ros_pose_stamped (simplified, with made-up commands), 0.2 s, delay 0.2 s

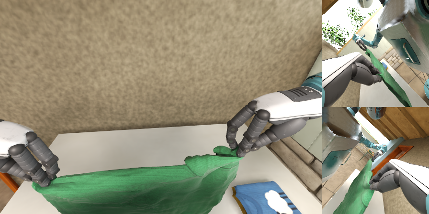R 295 -171 1291, 3 40 -92, 6 92 40, 0, tips 12 39 125, 21 46 124, 1 50 125. L 297 178 1257, -2 -29 -96, 9 95 -29, 0, tips 15 -40 125, 22 -51 126, 8 -52 126. Base. Head -6 32. Camera 126 -9 1492, 85 -9 -52, -10 -99 0
right_pose: {position: {x: 0.2951, y: -0.1708, z: 1.2906}, orientation: {x: 0.032, y: 0.979, z: 0.202, w: 0.011}}
right_gripper: {position: 0.0000}
right_thumb: {thumb_x: 0.0117, thumb_y: 0.0387, thumb_z: 0.1251}
right_index: {index_x: 0.0211, index_y: 0.0463, index_z: 0.1243}
right_middle: {middle_x: 0.0014, middle_y: 0.0502, middle_z: 0.1255}
left_pose: {position: {x: 0.2967, y: 0.1777, z: 1.2565}, orientation: {x: -0.044, y: -0.988, z: 0.148, w: 0.004}}
left_gripper: {position: 0.0000}
left_thumb: {thumb_x: 0.0146, thumb_y: -0.0396, thumb_z: 0.1249}
left_index: {index_x: 0.0215, index_y: -0.0505, index_z: 0.1257}
left_middle: {middle_x: 0.0084, middle_y: -0.0517, middle_z: 0.1256}
base: {forward: 0.0000, left: 0.0000, turn_left: 0.000}
head: {pan: -0.100, tilt: 0.550}

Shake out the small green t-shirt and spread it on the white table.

right_pose: {position: {x: 0.2388, y: -0.1771, z: 1.2817}, orientation: {x: -0.092, y: 0.978, z: 0.184, w: -0.018}}
right_thumb: {thumb_x: 0.0193, thumb_y: 0.0769, thumb_z: 0.1054}
right_index: {index_x: 0.0180, index_y: 0.0250, index_z: 0.1126}
right_middle: {middle_x: 0.0050, middle_y: 0.0384, middle_z: 0.1182}
left_pose: {position: {x: 0.2404, y: 0.1717, z: 1.2313}, orientation: {x: -0.086, y: -0.989, z: 0.123, w: 0.010}}
left_thumb: {thumb_x: 0.0202, thumb_y: -0.0763, thumb_z: 0.1054}
left_index: {index_x: 0.0182, index_y: -0.0251, index_z: 0.1119}
left_middle: {middle_x: 0.0052, middle_y: -0.0392, middle_z: 0.1183}
base: {forward: -0.0001, left: 0.0001, turn_left: 0.000}
